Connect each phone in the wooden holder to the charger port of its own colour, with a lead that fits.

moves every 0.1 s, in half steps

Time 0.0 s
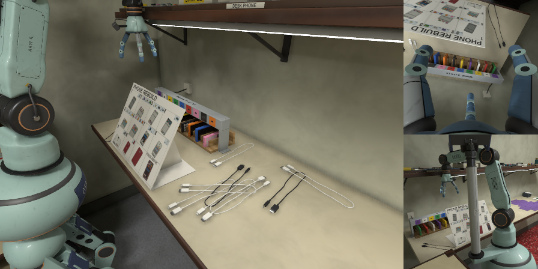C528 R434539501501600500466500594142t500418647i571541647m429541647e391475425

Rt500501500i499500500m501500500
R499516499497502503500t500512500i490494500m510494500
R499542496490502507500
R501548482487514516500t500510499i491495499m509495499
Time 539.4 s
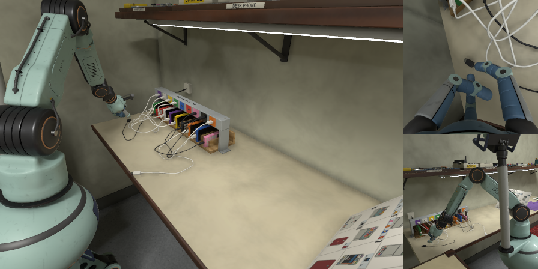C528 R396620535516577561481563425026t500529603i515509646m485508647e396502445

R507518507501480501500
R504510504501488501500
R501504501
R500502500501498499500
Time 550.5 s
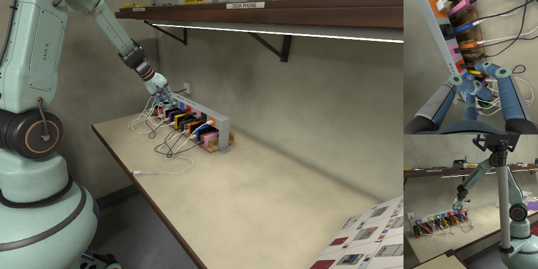C528 R466586489551582528414546523027t500529603i515509647m485509647e413478408

R482508444510556524500
R482510444509556525500
R482512444507558524500
R482514444506558523500
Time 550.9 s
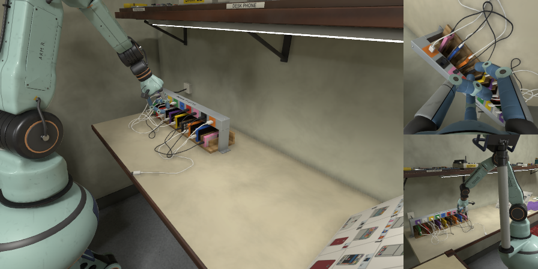C528 R462588474543589512429525566027t500529603i515509647m485509647e412477404

R484516445504558521500
R487518445503558523500
R488520446502558521500
R487522448500560520500
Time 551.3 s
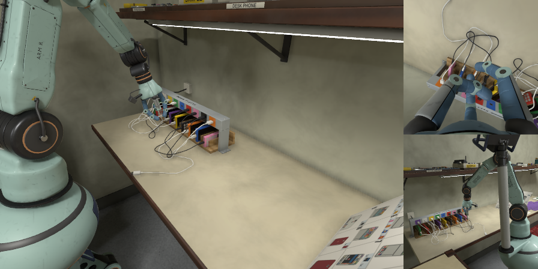C528 R459591464532595500456515589027t500529603i515509647m485509647e412476402

R488522449499560521500
R488522452497558520500
R490524453496558518500
R491526455495560520500
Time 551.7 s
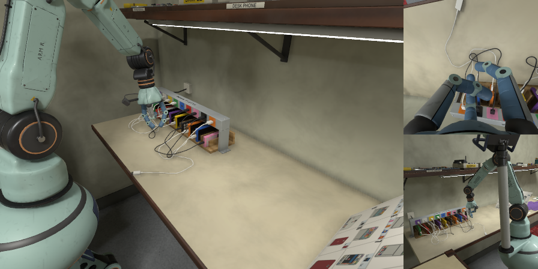C528 R455597451513598488502512599027t500529603i515509647m485509647e415477402

R491526458495560520500
R492526459492560520500
R492528459492560520500
R494530463492558520500
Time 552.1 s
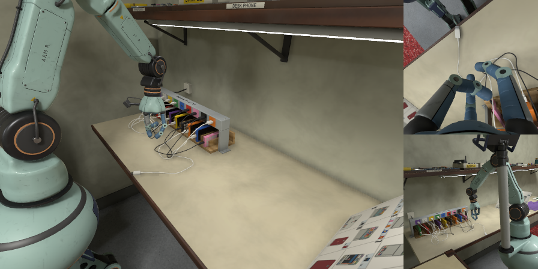C528 R453603442492598482543520588027t500529603i515509647m485509647e421480404

R494530466489556520500
R494530469489556520500
R494530472489556520500
R495530473488556521500
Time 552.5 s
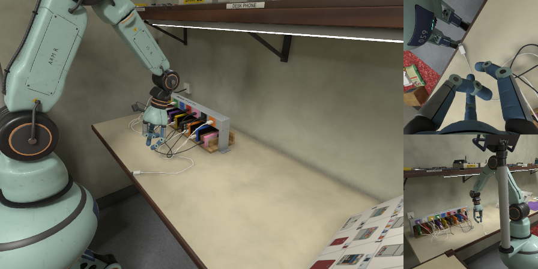C528 R451609435469593483572535560027t500529603i515509647m485509647e430484407

R497532475486556523500
R497534477486554523500
R497536480486552523500
R497530486487542519500
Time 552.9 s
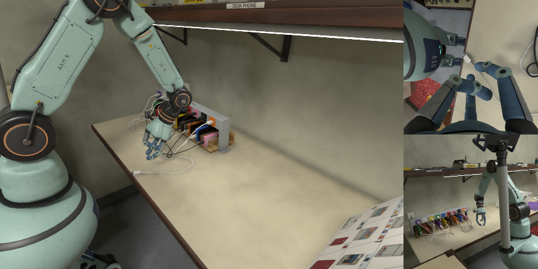C528 R449617430448585491582553524027t500529603i515509647m485509647e442491408

R498524490492530514500
R496524493493518510500
R496526493496508507500
R496518496497504506500
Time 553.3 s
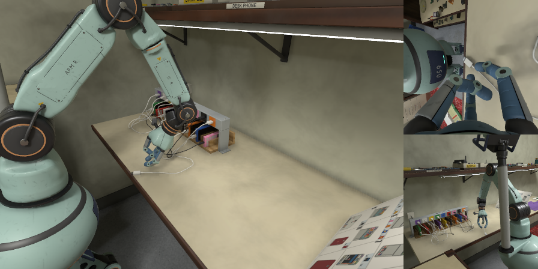C528 R448621428440580495579560508027t500529603i515509647m485509647e449497409

R497508497
hold
R500500500
hold
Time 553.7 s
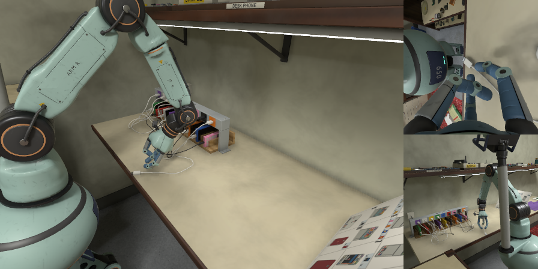C528 R448623428438579495578562507027t500529603i515509647m485509647e450498409

hold
R493512493500496500500
R486524486500494500500
R483530486499494499500
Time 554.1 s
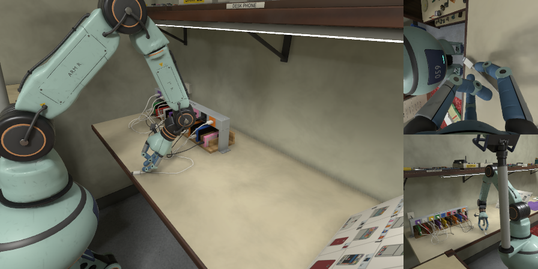C528 R446626426439579493578562509027t500529603i515509647m485509647e451499410

R484530487499494499500
R489526492
R496520496
R500514500
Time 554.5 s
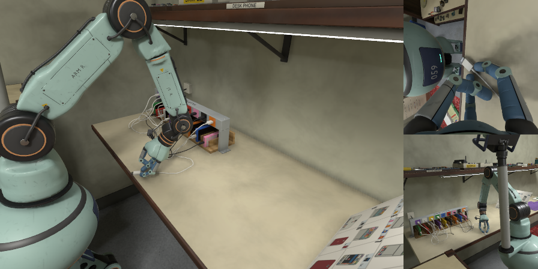C528 R444631424439579491578562510025t500529603i515507646m485506646e453502412

R500514500
Ri500505502m500506502
R497512500i500510504m499511503
Ri501515505m498516504
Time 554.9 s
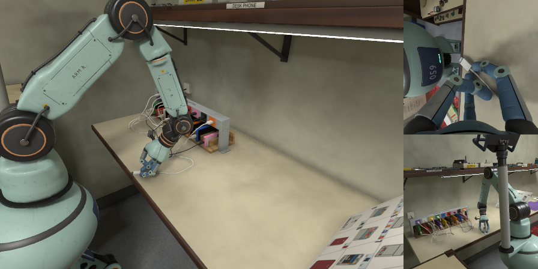C528 R444632425439579491578562510022t500529603i514504645m486503645e453502412

Ri503520506m497521505
Ri505525506m496526505
hold
R500514500501500499500i489496497m510497498
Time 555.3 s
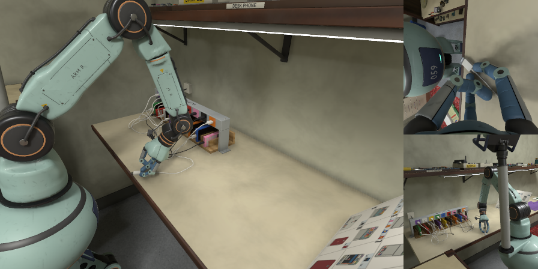C528 R444631424439579492578562510023t500529603i513506646m486506646e453502412

Ri477489485m523489487
hold
Ri485493488m516493489
hold
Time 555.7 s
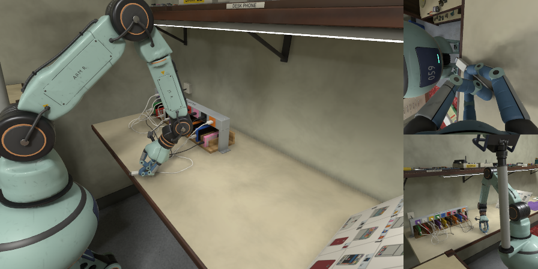C528 R444633425439579492578561511011t500529603i505497641m495498642e454503412

Rm515497490
R500500500
hold
hold
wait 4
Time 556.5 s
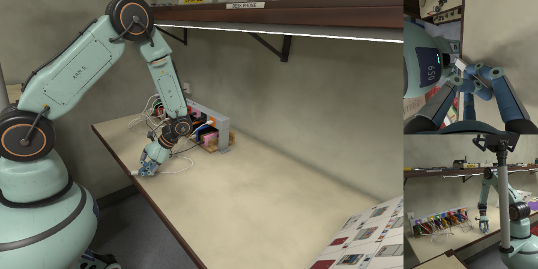C528 R444633425439579492578561511011t500529603i505496641m495497641e454503412

hold
hold
hold
hold
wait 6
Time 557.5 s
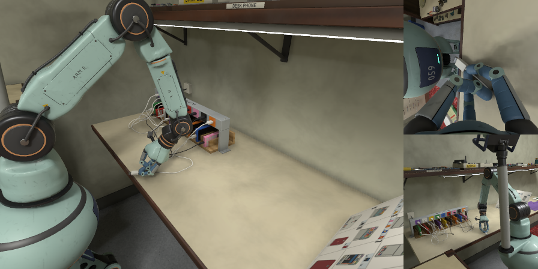C528 R444633425439579492578561511011t500529603i505496641m495497641e454503412

hold
hold
hold
hold
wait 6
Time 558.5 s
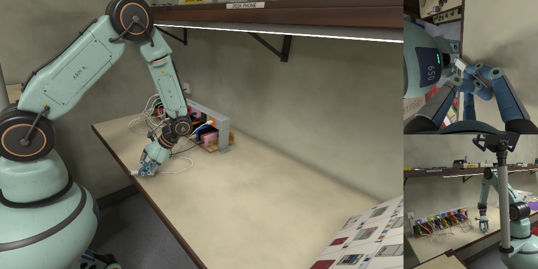C528 R444633425439579492578561511011t500529603i505496641m495497641e454503412

hold
R504474504501508493500
R510448513504520484500
R509432525505534474500
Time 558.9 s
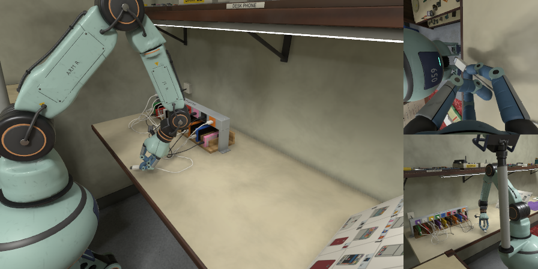C528 R446626427445584499584555503011t500529603i505496641m495497641e449497409

R506430537507546470500
R502436544505552472500
R501446548504554476500
R499452552507556479500
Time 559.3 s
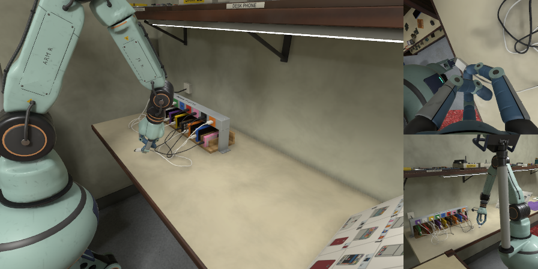C528 R447614436465592517589539475011t500529603i505496641m495497641e431482400

R496458555510558482500
R494460555511560486500
R492464559511560489500
R491466561511558494500
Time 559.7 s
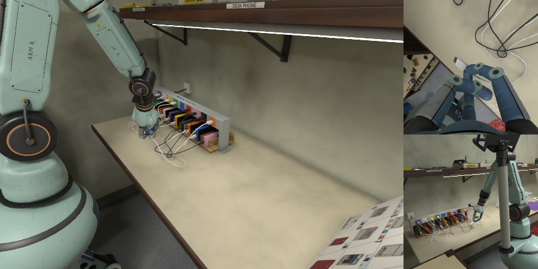C528 R446605450490593536571532437012t500529603i505496641m495497641e418475394

R489470562514558497500
R488472561514560500500
R487474560514560503500
R485476561514558505500
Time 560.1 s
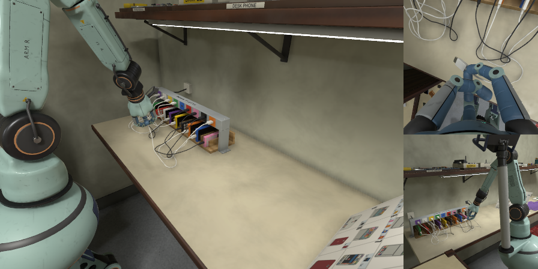C528 R444599463508589546538540416011t500529603i505496641m495497641e411473392

R484480562513558507500
R485482564514558508500
R485484564516556510500
R485486561514556511500
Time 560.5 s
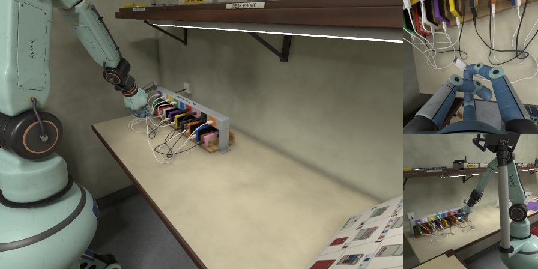C528 R441596477523585548497550413012t500529603i505496641m495497641e409474395

R488488561514558511500
R492492559513558513500
R498496562513558513500
R511502566513556510500
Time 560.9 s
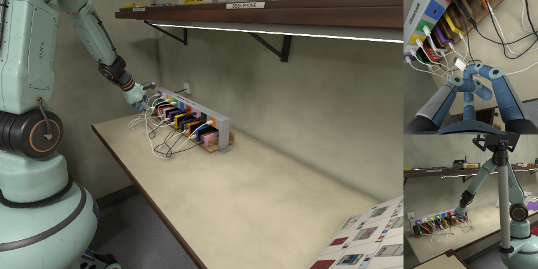C528 R440594490536583543457556429011t500529603i505496641m495497641e409477405

R523508570513554507500
R542518574511548506500
R559526577510538504500
R564530569508524500500
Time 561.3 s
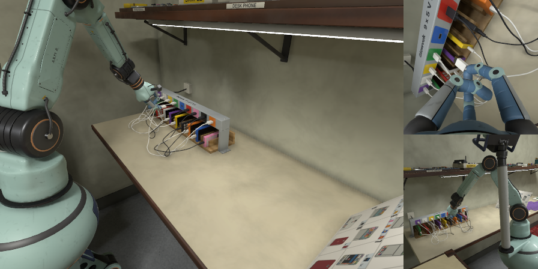C528 R449598504545582536436558449012t500529603i505496641m495497641e411485421

R561526557507514499500
R549520542506508497500
R537514528503506497500
R523508517
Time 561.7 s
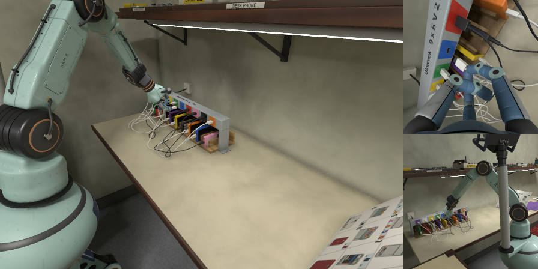C528 R460603514549580534432560457012t500529603i505496641m495497641e416492430

R510502507501500499500
hold
hold
hold
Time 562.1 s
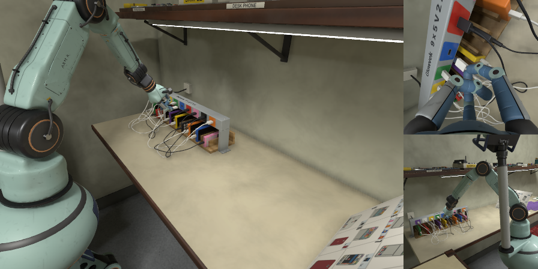C528 R461603514549580535433561457011t500529603i505496641m495497641e416493431

R506498500
R510494498500498503500
R513492498
R513492498
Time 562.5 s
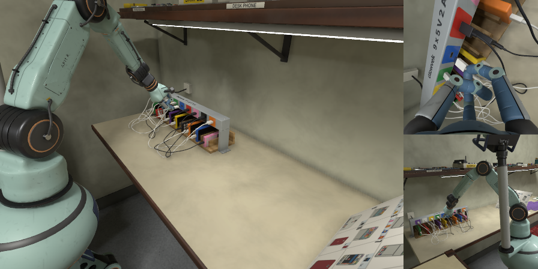C528 R463602514548580535432560457012t500529603i505496641m495497641e417493430

R513492498500500503500
R511492500
R509498503501498501500
R503504506
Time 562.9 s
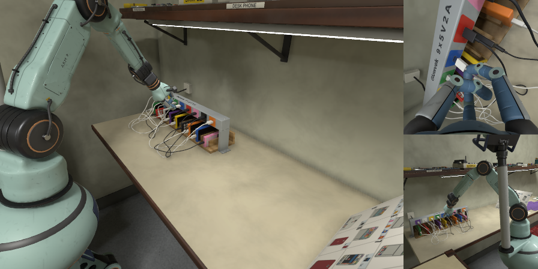C528 R465601514547581536432559456011t500529603i505496641m495497641e418492429

R501506507500500500500
R501504507
R501504504
R501504504
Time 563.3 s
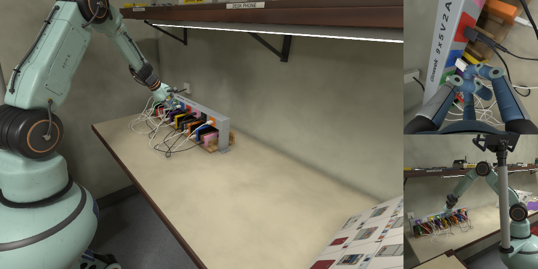C528 R465602515547581536432559456012t500529603i505496641m495497641e419493430

R501504504
Rm515498491
R501500504
R504498504
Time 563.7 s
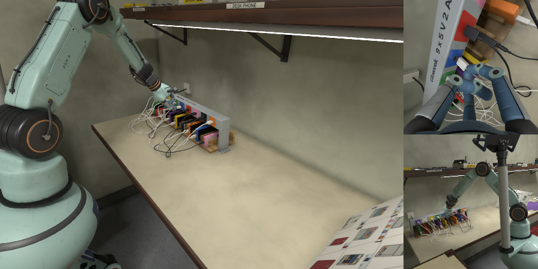C528 R465603516547581536432559456011t500529603i505497641m495497641e419494431

R507496504
R510496504
hold
hold
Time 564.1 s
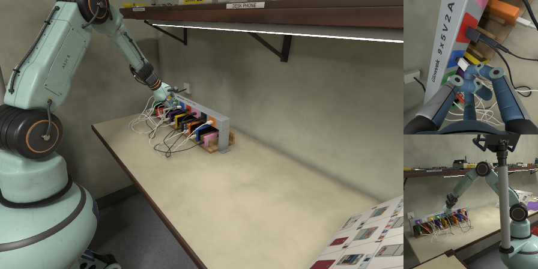C528 R466602516547581536432559456010t500529603i505498641m495498641e419494431

hold
hold
hold
hold
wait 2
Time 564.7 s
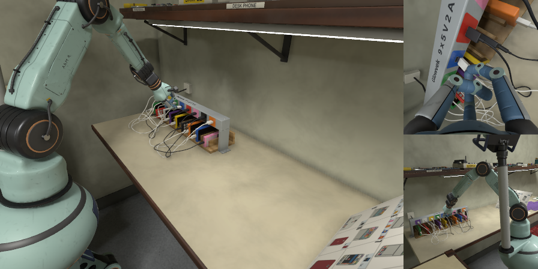C528 R466602516547581536432559456010t500529603i505498641m495498641e419494431

hold
hold
hold
hold
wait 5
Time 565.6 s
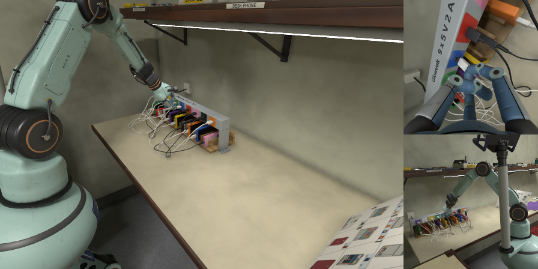C528 R466602516547581536432559456010t500529603i505498641m495498641e419494431

hold
hold
R500502500
R494504494
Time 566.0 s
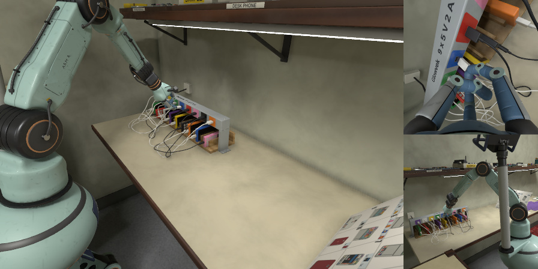C528 R466602516547581536432559456011t500529603i506498641m495498641e419494431

R491504492
R487502490
R489500492
hold
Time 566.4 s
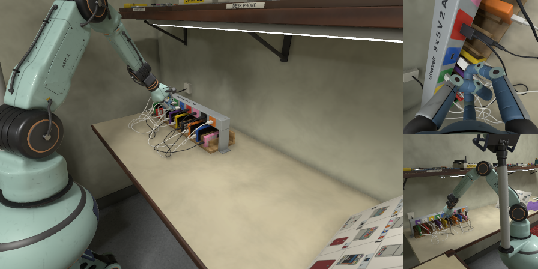C528 R463602514547581536432559457011t500529603i506497641m495497641e418493430

R499500499
hold
hold
hold
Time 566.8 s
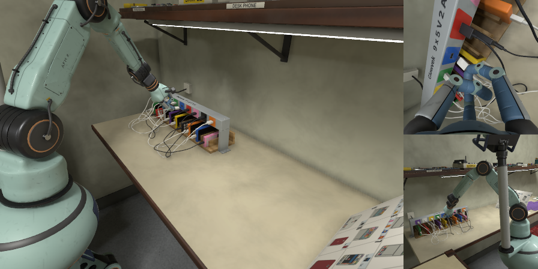C528 R463602514547581536432559456011t500529603i506497641m495497641e418493430

hold
hold
hold
R496502499493498487500
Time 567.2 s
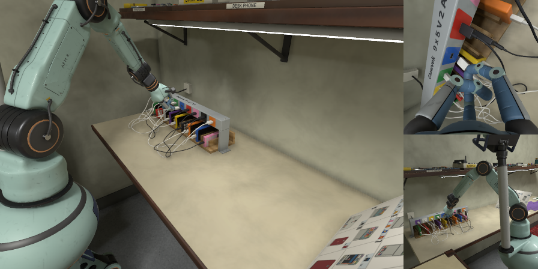C528 R463602514547581536432559456011t500529603i506497641m495497641e418493430

R493504499487498473500
R493502501487498470500
R493502501488498475500
R496500501493498482500
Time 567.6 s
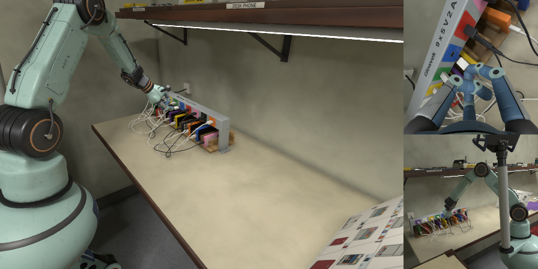C528 R462603514561574530445566450011t500529603i506497641m495497641e414495434

R497500500494498489500
R500500500497500494500
hold
R500502500
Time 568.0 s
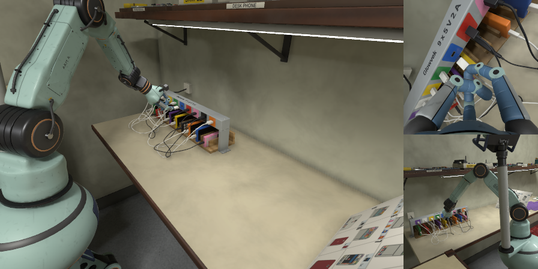C528 R462602514565571528449568448011t500529603i506497641m495497641e413496435

hold
hold
hold
R501496501493500496500
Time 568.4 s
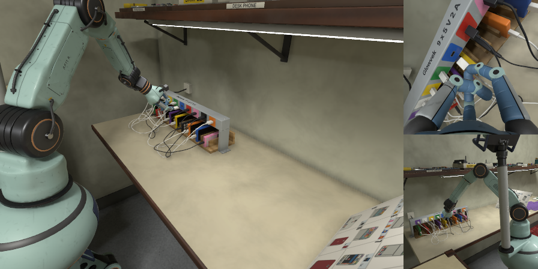C528 R462603514565571528449568447011t500529603i506497641m495497641e413496436

R504494504487500490500
R504496507484500487500
R504496507484502487500
R506496506484502487500
